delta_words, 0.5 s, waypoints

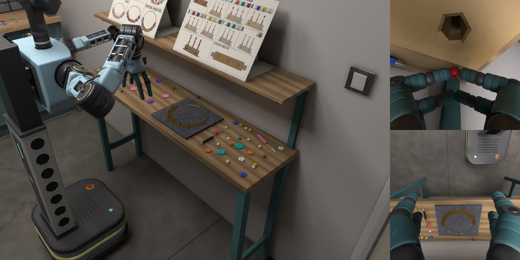R -227 635 1163, -1 100 0, -67 0 74, 112, tips 19 -66 131, 19 66 131, -19 66 131, -19 -66 131. L -433 881 2016, 17 91 38, -92 1 40, 10, tips 19 12 109, 19 -13 109, -19 -6 108, -19 7 108. Base. Camera 1706, 0 58 81, 100 -1 0

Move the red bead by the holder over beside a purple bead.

R right 0m500500500r500500500 L left 10 up 45 near 36 tipaway 11 cw 4 tipright 5 close 10t500497499i500504498m500503498r500497498 B500500500
